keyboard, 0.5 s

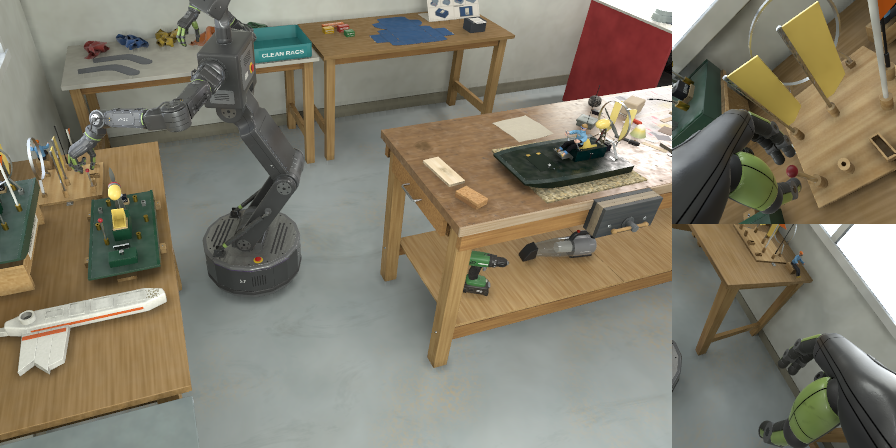R -698 937 2598, 0 100 -1, -66 -1 -75, 64, tips 15 7 124, 24 86 125, 6 87 126, -10 41 66, -21 39 59. L -934 1105 1722, 0 100 1, 95 0 31, 23, tips 15 -28 124, 24 -66 125, 6 -65 125, -10 -40 66, -22 -39 60. Base. Camera 1231, 1 62 78, 100 -1 0

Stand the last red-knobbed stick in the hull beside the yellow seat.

L> f7 x16 thumb 0 -5 0 index 0 6 0 middle 0 7 0
